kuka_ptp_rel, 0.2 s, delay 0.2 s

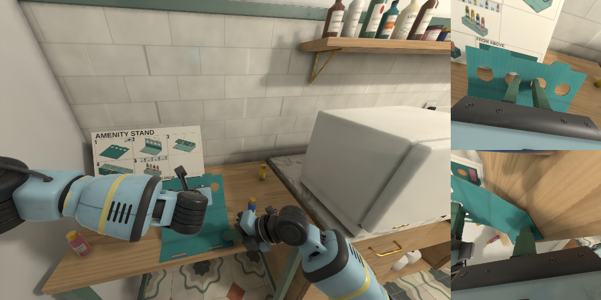R joints 59 25 -39 112 60 -68 71, 497 -17 21, 26 74 -62, -21 -58 -78, 0. L joints 126 23 -111 110 -148 85 -69, 609 102 106, 84 16 -52, 19 -98 1, 26. Torso joints 394. Base. Head -1 29. Camera 210 -2 485, 88 -2 -48, -3 -100 0

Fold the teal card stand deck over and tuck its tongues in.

R: PTP_REL {A1 -0.10, A2 0.26, A3 0.21, A4 0.89, A5 0.02, A6 -0.39, A7 0.55}
L: PTP_REL {A1 -2.36, A2 -0.81, A3 -0.64, A4 -2.98, A5 -0.31, A6 -2.04, A7 -0.07}
L: GRIP(15.6)
